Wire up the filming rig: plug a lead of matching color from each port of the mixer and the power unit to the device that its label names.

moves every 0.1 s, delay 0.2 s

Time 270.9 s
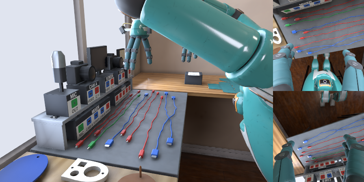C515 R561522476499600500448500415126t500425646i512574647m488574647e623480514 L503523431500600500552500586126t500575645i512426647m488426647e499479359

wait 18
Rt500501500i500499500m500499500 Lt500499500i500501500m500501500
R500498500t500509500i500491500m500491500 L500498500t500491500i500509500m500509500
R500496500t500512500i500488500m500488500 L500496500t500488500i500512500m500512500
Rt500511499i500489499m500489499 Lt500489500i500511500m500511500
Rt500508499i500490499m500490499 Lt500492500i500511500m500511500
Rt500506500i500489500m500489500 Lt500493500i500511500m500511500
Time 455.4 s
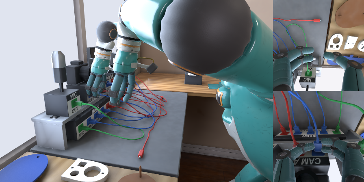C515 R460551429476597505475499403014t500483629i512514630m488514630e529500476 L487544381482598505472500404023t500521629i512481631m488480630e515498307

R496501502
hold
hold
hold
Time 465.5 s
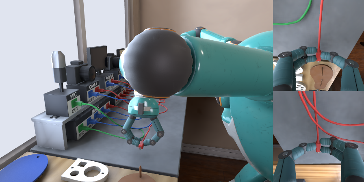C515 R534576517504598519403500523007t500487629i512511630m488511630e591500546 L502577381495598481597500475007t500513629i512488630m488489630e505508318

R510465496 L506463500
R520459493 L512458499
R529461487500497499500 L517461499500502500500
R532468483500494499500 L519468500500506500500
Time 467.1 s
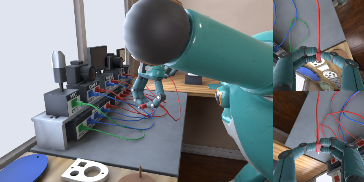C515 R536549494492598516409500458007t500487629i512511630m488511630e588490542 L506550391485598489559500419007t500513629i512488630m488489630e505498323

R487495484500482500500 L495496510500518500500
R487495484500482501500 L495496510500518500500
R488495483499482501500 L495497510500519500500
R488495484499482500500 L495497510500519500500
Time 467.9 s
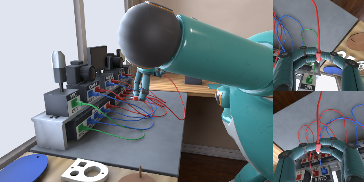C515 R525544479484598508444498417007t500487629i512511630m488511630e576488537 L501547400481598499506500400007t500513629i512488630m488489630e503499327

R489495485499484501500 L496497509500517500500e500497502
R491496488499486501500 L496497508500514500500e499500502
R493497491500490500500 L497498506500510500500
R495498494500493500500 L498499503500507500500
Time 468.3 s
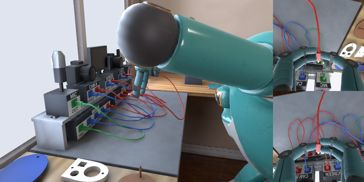C515 R519542473482598504466497406007t500487629i512511630m488511630e570487534 L499546404481598503481500402007t500513629i512488630m488489630e502499329

hold
hold
R500500500 L500500501
hold
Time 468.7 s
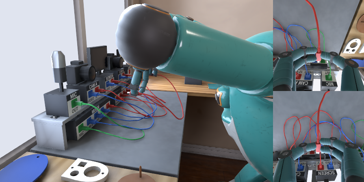C515 R518542470482598502475498403007t500487629i512511630m488511630e568487532 L499546405481598505472500404007t500513629i512488630m488489630e502500329

L500500500
B500498500
B501493500
B502488500
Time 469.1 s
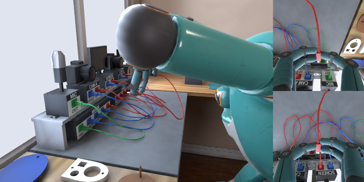C515 R518542470482598502475497403007t500487629i512511630m488511630e568487532 L499546405481598505472500404007t500513629i512488630m488489630e502500329

B503484500
B504480500
B504476500
B504472499
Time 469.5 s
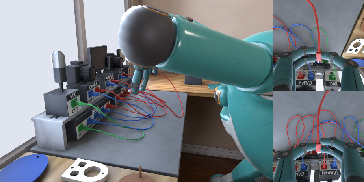C515 R518542476482598502474498403007t500487629i512511630m488511630e568487537 L499546411481598505472500404007t500513629i512488630m488489630e502500334

B505469499
Li500519487 B506466500
B506465500
B506463500
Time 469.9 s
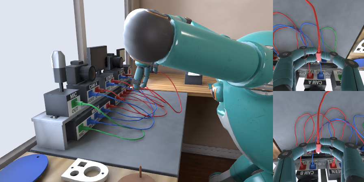C515 R520542489482598502474498403007t500487629i512511630m488511630e570487548 L501545423481598505472500404007t500513629i512488630m488489630e504500346

B506462499
B507462499
B507463500
B506464500
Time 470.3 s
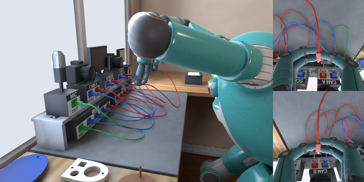C515 R522542505482598502474497403007t500487629i512511630m488511630e572487564 L503546440481598505472500404007t500513629i512489630m488489630e505500362

B505466500
B505468499
B505470500
B505474500
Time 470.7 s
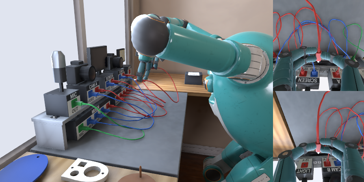C515 R524542521482598502474497403007t500487629i512511630m488511630e574487580 L504546455481598505472500404007t500513629i512489630m488489630e507500378

B504478500
B503482499
B502485500
B502490500
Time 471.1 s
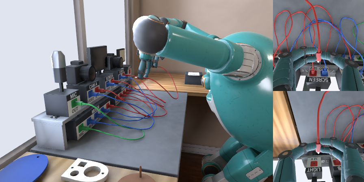C515 R525542532482598502474497403007t500487629i512511630m488511630e575487592 L506546467481598505472500404007t500513629i512489630m488489630e508500389

B501495500
hold
hold
hold
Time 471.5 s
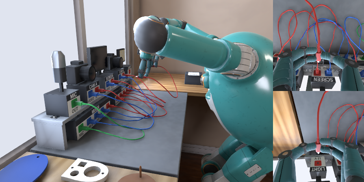C515 R525542536482598502474497403007t500487629i512511630m488511630e576487597 L506546470481598505472500404007t500513629i512489630m488489630e509500394

hold
hold
hold
R489503502 L496500500
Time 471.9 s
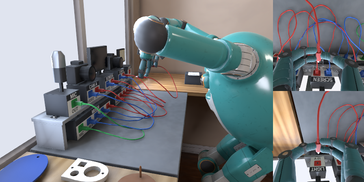C515 R525542535482598502474497403007t500487629i512511630m488511630e576487597 L506546470481598505472500404007t500513629i512489630m488489630e509500394

R478508504 L493500500
R474520505500499499500 L492500500
R474531505 L494500500
R479538505 L497500500
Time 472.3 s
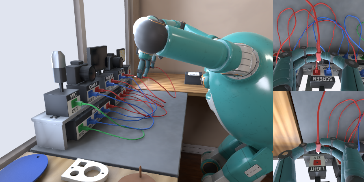C515 R519544536482598502474498403007t500487629i512511630m488511630e574489596 L504546470481598505472500404007t500513629i512489630m488489630e509500394

R483540505e490516499
R485538504e491515499
R485535504e490517498
R485531504e491516498
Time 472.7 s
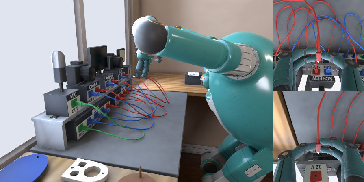C515 R510560539483599502475498403007t500487629i512511630m488511630e568496595 L503546470481598505472500404007t500513629i512489630m488489630e509500394

R486526504e492512497
R488519503
R491513503
R495508502
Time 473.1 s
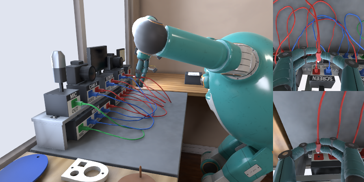C515 R504573541483599502475498403007t500487629i512511630m488511630e564502594 L503545470481598505472500404007t500513629i512489630m488489630e509500394

hold
hold
hold
hold
R493500501
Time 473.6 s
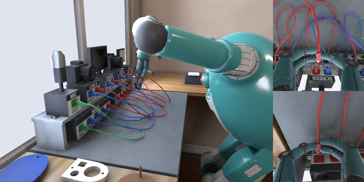C515 R502576541483598502475498403007t500487629i512511630m488511630e562504593 L503545470481598505472500404007t500513629i512489630m488489630e509500394

R487501503500500501500 Lt500481487i500519486
R486502504
R488501503
R490500502
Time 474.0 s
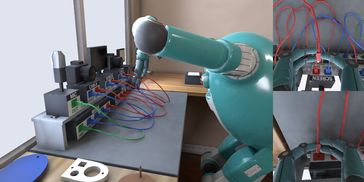C515 R499576542482598502475498403007t500487629i512511630m488511630e561505593 L503546470481598505472500404007t500513629i512489630m488489630e509500394

R492500502
R493501502
R493501502
R492500502
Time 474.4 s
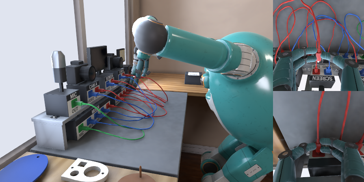C515 R495576543482598502475498403007t500487629i512511630m488511630e560506591 L503545470481598505472500404007t500513629i512489630m488489630e509500394

R491501503
R490501503
R492501503
R492501503
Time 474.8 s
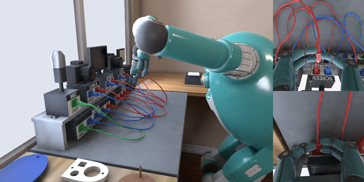C515 R493576544482598502475498403007t500487629i512511631m488511630e559507590 L503545470481598505472500404007t500513629i512489630m488489630e509500394

hold
R495501502
R497500501
hold
R497500501
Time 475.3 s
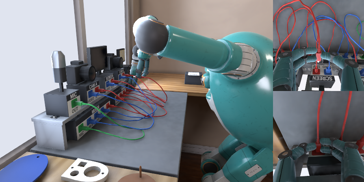C515 R493576544482598502475498403007t500487629i512511630m488511630e559507590 L503545470481598505472500404007t500513629i512489630m488489630e509500394

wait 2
R498500501t500512493i500490495m500490495
R499500501t500500501i500499500m500499500
R500500501t500498500i500501500m500501500
Rt500497500i500503500m500503500
R499501501t500497499i500504499m500503499
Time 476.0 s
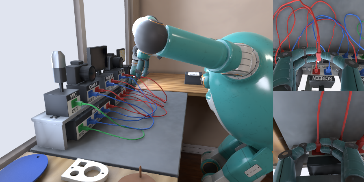C515 R493576544482598502475498403008t500486630i512511631m488512631e559507591 L503545470481598505472500404007t500513629i512489630m488489630e509500394

Ri500503500
Ri500502500
R501499500m500501500
R504493499
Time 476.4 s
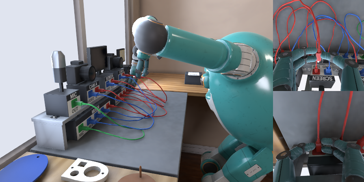C515 R493576544482598502475498403015t500483629i512515630m488515630e559507591 L503546470481598505472500404007t500513629i512489630m488489630e509500394

R507486498t500500501 L500500502
R514481496e508487504 L503499512
R522478495e511482505 L506499524
R531477495 L509498538500501499500
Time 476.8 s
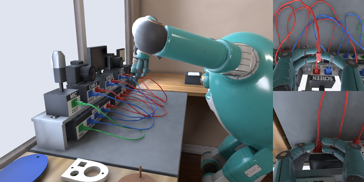C515 R495572543482598502475498403016t500483629i512516631m488515630e560505591 L503545471481598505472500404007t500513629i512489630m488489630e509500394

R537476497 L511497548
R539478510 L512498553
R539478525501501499500 L513497554501500500500
R538478534 L513497554e502493553
